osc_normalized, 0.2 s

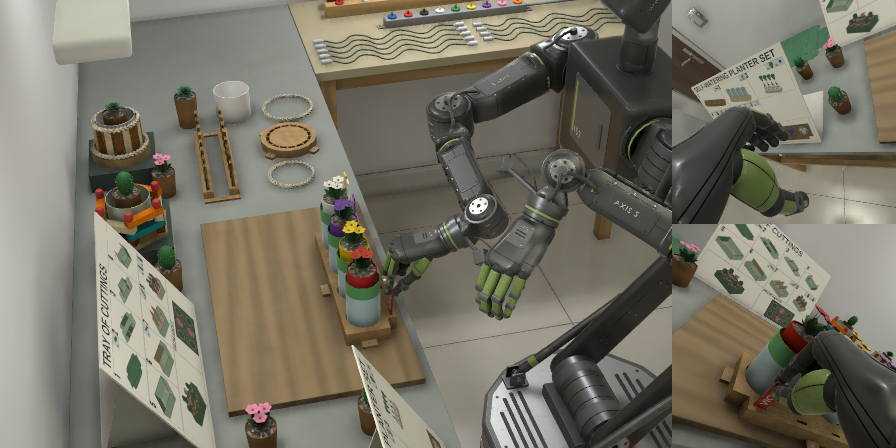R 531 159 103, 39 -2 -92, 91 -13 39, 0, tips 15 42 125, 16 56 127, 6 45 64, -10 42 57, -22 41 52. L 410 402 265, 1 0 -100, -86 -50 -1, 66, tips 15 -6 125, 21 -87 126, 4 -88 126, -12 -88 122, -27 -89 109. Base. Camera 873 1548 1301, -14 -80 -59, -98 20 -4

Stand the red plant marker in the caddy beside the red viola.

[0.000, 0.000, 0.000, 0.000, 0.000, 0.000, 1.00, -0.004, -0.032, 0.003, -0.004, 0.038, 0.002, 0.000, 0.000, 0.000, 0.000, 0.000, 0.000, 0.000, 0.000, 0.000, 0.000, 0.000, 0.000, 0.000, 0.000, 0.000, -0.38, 0.000, 0.000, 0.000, 0.000, 0.000, 0.000, 0.000, 0.000, 0.000, 0.000, 0.000, 0.000, 0.000, 0.000, 0.000, 0.000, 0.000, 0.000]
